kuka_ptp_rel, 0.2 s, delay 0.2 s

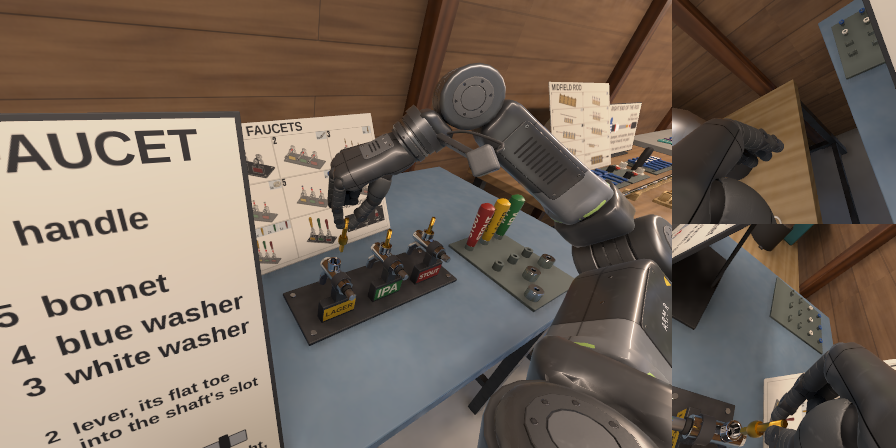R joints 82 94 -39 118 120 -79 -28, 360 -348 198, 18 -3 -98, 54 84 7, 0, tips 15 38 125, 16 56 126, 6 44 65, -10 42 58, -22 41 53. L joints 112 69 -49 132 97 -110 61, 341 268 237, 0 0 -100, -100 0 0, 96, tips 15 12 123, 21 -106 124, 4 -106 125, -13 -107 122, -28 -104 102. Torso joints 199. Base. Head -45 29. Camera 128 -64 441, 55 -61 -57, -69 -71 10

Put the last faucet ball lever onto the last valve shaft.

; hold
